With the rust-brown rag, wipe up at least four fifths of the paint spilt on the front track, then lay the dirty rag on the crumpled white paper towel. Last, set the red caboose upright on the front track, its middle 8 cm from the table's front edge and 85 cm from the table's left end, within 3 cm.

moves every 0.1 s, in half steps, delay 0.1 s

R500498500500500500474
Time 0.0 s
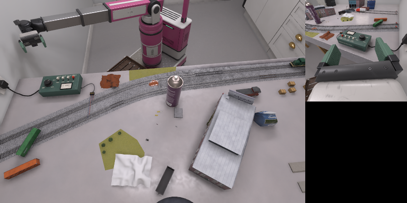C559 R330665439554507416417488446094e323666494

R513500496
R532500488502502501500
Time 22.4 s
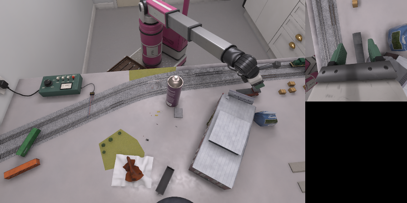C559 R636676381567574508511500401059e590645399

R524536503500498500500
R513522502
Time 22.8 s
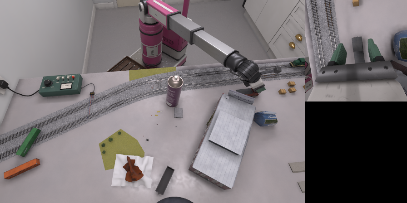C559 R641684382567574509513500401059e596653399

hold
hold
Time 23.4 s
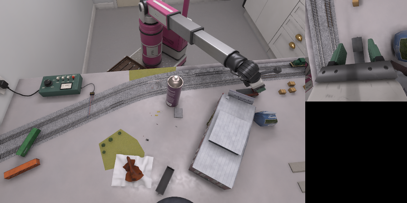C559 R641684382567574509512500401059e596653399

hold
hold
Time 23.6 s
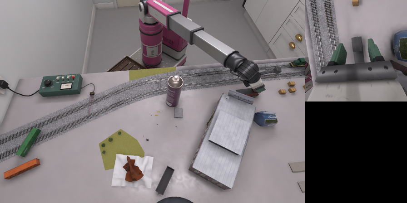C559 R640684382567574509512500401059e596653399

R496508501
R494522500
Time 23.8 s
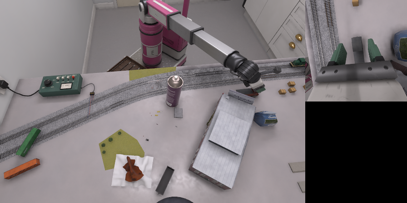C559 R640684382567574509512500401059e596653399

R492536500
R494542500
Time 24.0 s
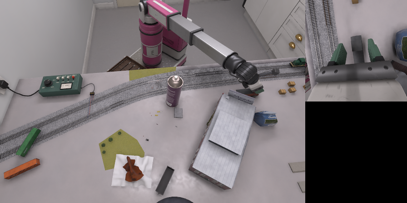C559 R640688382567574509512500401059e595655399

R496542501
R496536501
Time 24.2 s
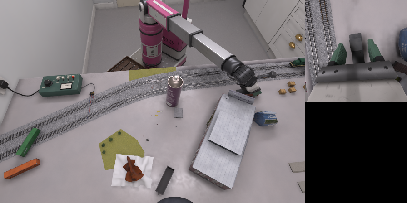C559 R639694382567574509513500401059e595662399

R496524501
R498514501
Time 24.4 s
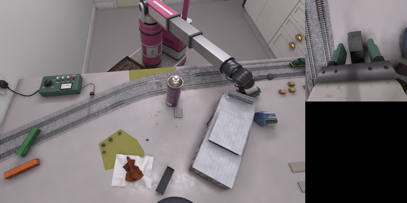C559 R639697382567574509512500401059e595665399

R498506501
hold
